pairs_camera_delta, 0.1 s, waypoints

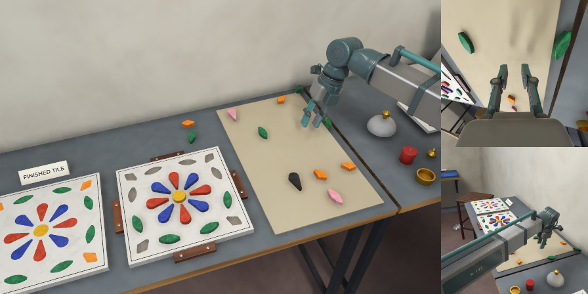R 266 -76 1089, -22 74 64, 95 3 30, 27. Base. Camera 780, -4 -71 -70

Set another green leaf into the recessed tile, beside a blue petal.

position x=+78 y=-34 z=+36 rotation rx=-0.2 ry=+0.4 rz=+3.7 | base forward=+0 left=+0 turn_left=+0.0
